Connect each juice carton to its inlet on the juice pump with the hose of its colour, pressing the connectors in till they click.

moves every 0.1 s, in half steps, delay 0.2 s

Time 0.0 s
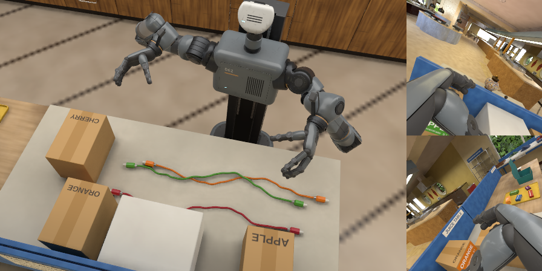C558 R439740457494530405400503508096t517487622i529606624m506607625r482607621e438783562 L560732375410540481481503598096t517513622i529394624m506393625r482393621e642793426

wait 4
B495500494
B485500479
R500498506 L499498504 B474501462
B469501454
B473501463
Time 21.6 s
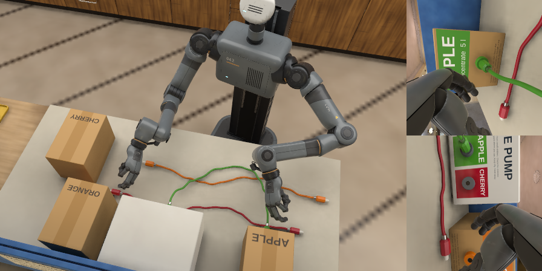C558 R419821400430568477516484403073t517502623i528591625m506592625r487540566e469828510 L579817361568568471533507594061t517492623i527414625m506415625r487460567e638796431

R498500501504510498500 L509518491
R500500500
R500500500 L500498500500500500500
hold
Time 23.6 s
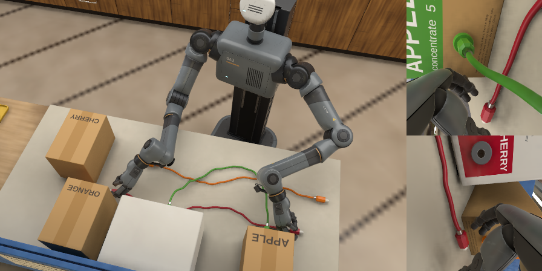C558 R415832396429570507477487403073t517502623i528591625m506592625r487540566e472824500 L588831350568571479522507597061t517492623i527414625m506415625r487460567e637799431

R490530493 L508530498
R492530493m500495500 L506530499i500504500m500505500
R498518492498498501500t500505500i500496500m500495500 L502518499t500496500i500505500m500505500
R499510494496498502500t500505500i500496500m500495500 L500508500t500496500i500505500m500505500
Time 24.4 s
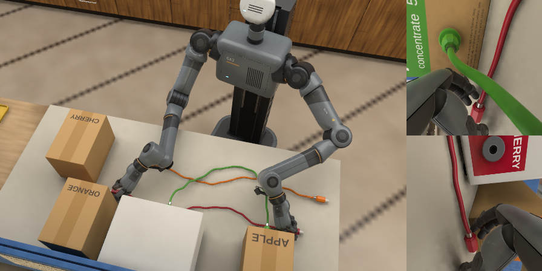C558 R414838394428570505478484404053t516512623i527584625m506579625r487540566e472824500 L589837350568571479522507597043t517483623i526423625m506425625r487460567e637801433

R499500498t500504500i500495500m500494500 Lt500496500i499506500m500506500
R501498497502502499500t500504500i500495500m500494500 Lt500496500i499506500m500506500
R499498498504502498500t500504500i499494500m500494500 Lt500496500i499506500m500506500
R499500498508500498500t500504500i499494500m500494500 L500500500t500496500i499507500m500506500
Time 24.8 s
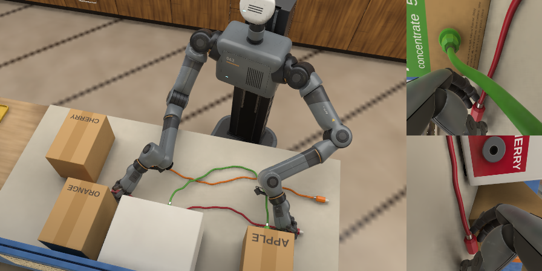C558 R414838394429570505478485404043t517516623i526578625m506572625r487540566e472823499 L589837350568571479522507597032t517479623i526429625m506432625r487460567e637801433

R499502498510500498500t500504500i499494500m500494500 Lt500496500i499507499m500506499
R501502497510500498500t500504500i499494500m500500499 Lt500496500i499507499m500506499
R499502498508500498500t500504500i499494500m500502500 Lt500496500i499507500m500505500
Rt500504500i499494500 Lt500501500i500501500m500504500
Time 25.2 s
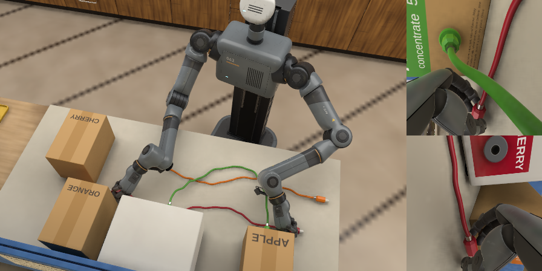C558 R414838393430570509478490403031t517521624i526571625m506565625r487540566e472822497 L589837350568571479522507597020t517474624i525437625m506440624r487460567e637801433

Rt500504500i499493499 Lt500495499i500503499m500501499
Rt500505500i499493499 Lt502483496i499507497m500505497r500500498
Rt500505500i499494500m500501500 Lt502477493i499510496m500507496r500500497
Rt500501500i500499500m500499500 Lt502479494m500508496
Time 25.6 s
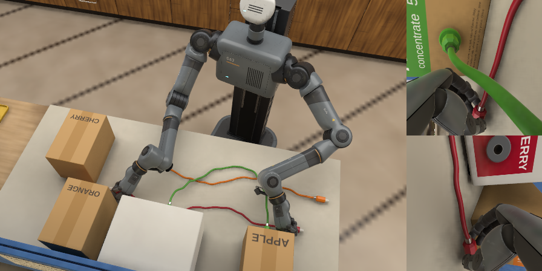C558 R414838393430571511478493403023t517525624i525564625m506567625r487540566e472821496 L589837350568571479522507597017t517474624i525439625m506442624r487460567e637801433

Rt501511497i500496498m500494498r500500499 Li499511496m500510495r500500497
Rt503521493i499491496m500490496r500500497 Li499512496m500511495r500500497
Rt502516495i499492497m500493497 Lt503480494r500500497
Rt502510498m500497500r500500497
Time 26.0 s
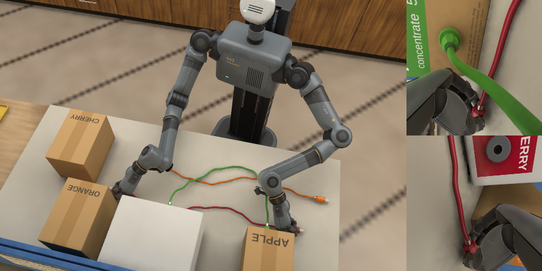C558 R414838393430571511478493403018t516528623i525562625m506563624r487541566e472821496 L589837350568571479522507597015t516472623i525439625m506441625r487460563e637801433

Rt503514497i499489497m500495499r500500497 Lr500500497
Rt503517495i499487496m500494497
R500500500m500494497r500500497
Rt504520494i499486496m500492497 Lr500499498
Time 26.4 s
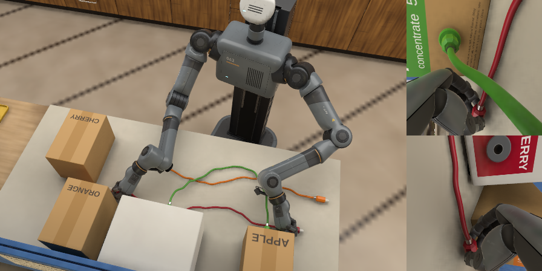C558 R414838393430571511478493403016t516530623i525563625m506561624r487541562e472821496 L589837350568571479522507597015t516472623i525439625m506442625r487460559e637801433

R500498500r500501497 L501498502
R501488502t504521493i499485495 L501480506502502499500e507484497
R502476504m500491496r500501498 L503460512504506498500r500498499
R502464508500496500500t504522493r500501498 L505444520510514498500t503479493i499512496m500511494
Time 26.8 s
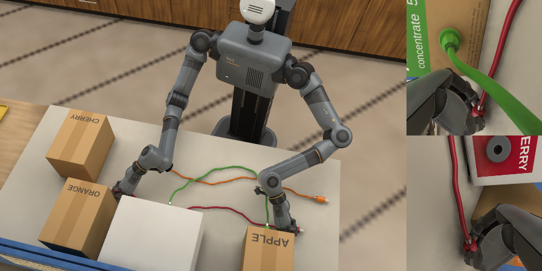C558 R414838393430571511478493403015t516530623i525562625m506561624r487541558e472821496 L589835350568571480523506597015t516472623i525439625m506442625r487459557e638800432

R504456514500492500500i499484494 L505442531519522498500t503480494m500511495
R505448520498486501500t504523492r500501499 L502438541523526498500t503479494
R504444527498482501500m500490495 L498440547523528498500
R503442534498478501500t505524491 L492440550523528498500t504476492i499514495m500513493
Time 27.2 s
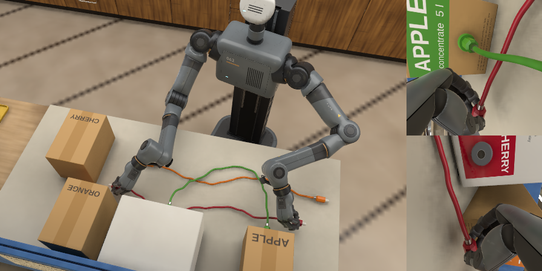C558 R415828395429571506484492402015t516530623i525562625m506561624r486542556e471822498 L589823356566572478537495593015t516472623i525439625m506442625r486457556e645792434

R504440538498478501500i499484494 L487442552524528500500t504474491i499515495m500514493
R502442541498478501500t505526490i499483493m500489494 L481442558525530502500t504472490i499516494m500515492
R501444544499478503500i499482493 L475442560525530502500e515464504
R500446547499476503500 L470442563525528502500t503473490
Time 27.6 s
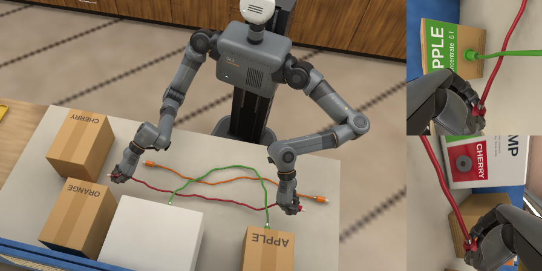C558 R415816403429570493500491400015t516530623i525562625m506561624r486543556e467824505 L586811368561576476556480580015t517471623i525439625m506442625r486457556e650784436

R498450547499476503500t505526490 L463442562524528504500
R495450551499478503500 L453442566525528506500
R494452554499478503500 L447442567524528509500
R490456555499476503500 L440444565522528510500e475482474
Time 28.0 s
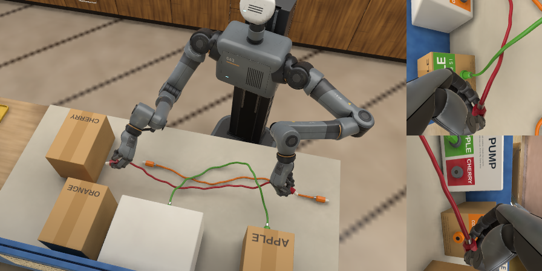C558 R415804412429568480518490402015t516530623i525562625m506561624r486543556e462825513 L578799382554581477572469561015t517471623i525439625m506442625r486457556e650780435

R489460558501476502500 L434446566520526510500e471464471
R489462561501476502500 L427450565518524511500e466456470
R489464561499478503500 L422454561517524512500e457476465
R486468560500478504500 L419458558515524513500e450480464
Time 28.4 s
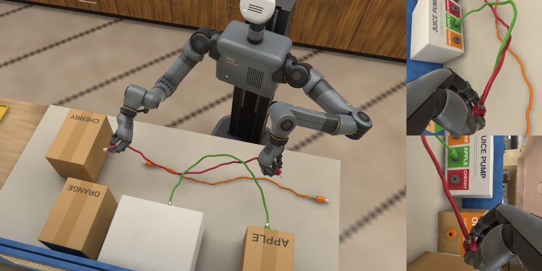C558 R413795424433566467535490407015t516530623i525562625m506561624r486543556e457824523 L564788396544587480585467541015t517471623i525439625m506442625r486457556e644773429

R484472560502476504500 L414464553513522514500e444480464
R483474563502476504500 L408466549508520516500e440484466
R482480566504476503500 L406472548506520517500
R481484564504478505500 L404478545503518516500t503476492i499515494m500514492
